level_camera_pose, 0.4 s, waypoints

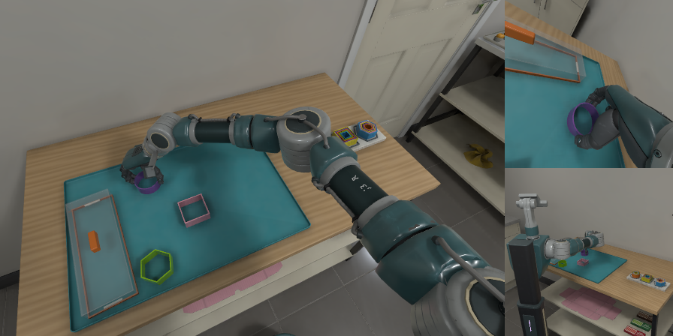R -291 642 428, -1 100 1, -100 -1 8, 65, tips 15 5 124, 24 85 125, 7 85 125, -10 41 66, -21 39 59. Base. Camera 1493, 2 80 60, 100 -3 0
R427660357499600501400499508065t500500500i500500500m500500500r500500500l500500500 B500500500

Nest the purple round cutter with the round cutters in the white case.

R427658357500600501400499509048t500515500i499493500m500495500r500500495l500500497
